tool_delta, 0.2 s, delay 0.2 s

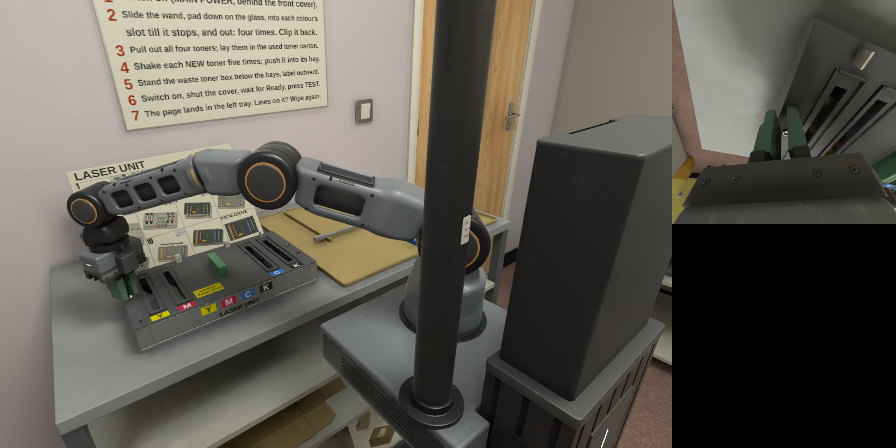R -445 421 653, 0 100 0, 43 0 90, 12. Base. Camera 495, -1 40 91, 100 4 0

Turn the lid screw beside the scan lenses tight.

R493486500500500391500 B500500500
